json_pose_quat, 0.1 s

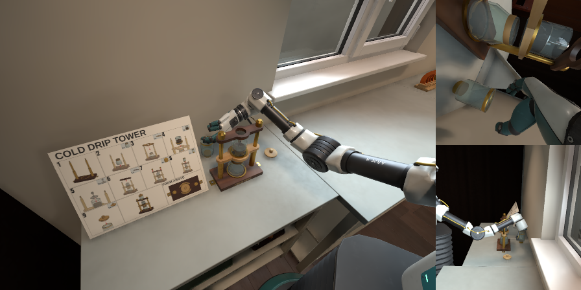R 690 -331 137, 88 25 -41, -28 96 0, 72, tips 15 4 124, 24 90 125, 7 90 126, -10 40 66, -21 39 59. Base. Camera 369 200 662, 33 -64 -69, -89 -46 1
{"arm": {"position": [0.690, -0.331, 0.137], "rotation": [0.538, -0.117, 0.831, 0.077], "gripper": 0.072, "thumb": [0.015, 0.004, 0.124], "index": [0.024, 0.090, 0.125], "middle": [0.007, 0.090, 0.126], "ring": [-0.010, 0.040, 0.066], "little": [-0.021, 0.039, 0.059]}, "base": [0.000, 0.000, 0.000]}

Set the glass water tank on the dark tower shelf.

{"arm": {"position": [0.690, -0.333, 0.110], "thumb": [0.015, 0.003, 0.124], "middle": [0.007, 0.091, 0.126], "little": [-0.021, 0.039, 0.060]}}
